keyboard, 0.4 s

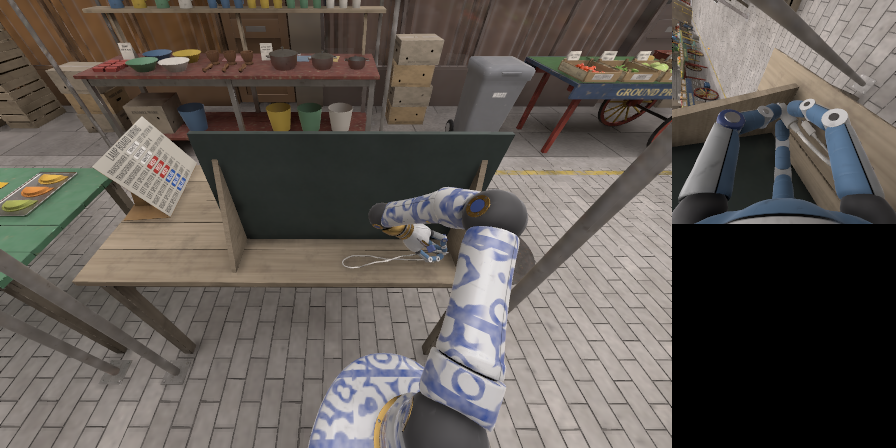R 335 656 515, 82 57 -5, -57 82 5, 12, tips 0 -12 145, 14 5 146, -15 6 146. Base. Head 0 46. Camera 774, 0 72 70, 100 0 0

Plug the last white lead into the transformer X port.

> r4 x12
